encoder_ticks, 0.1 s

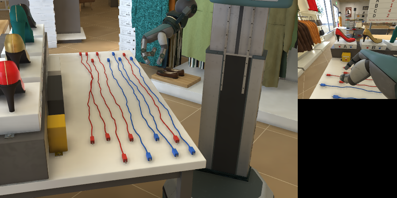R joints 28 52 132 -57 56, 505 -195 256, 61 24 -76, 36 -93 -1, 10, tips 15 29 124, 15 64 125, 6 44 74. Torso joints 857. Base. Camera 1578 185 628, -86 -31 -41, -35 94 2
2366,2634,3555,1405,2680,10,15,29,124,15,64,125,6,44,74,857,0,0,2048

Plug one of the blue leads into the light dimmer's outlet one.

2366,2634,3556,1403,2680,10,15,29,124,15,65,125,6,44,74,857,37,2,2111
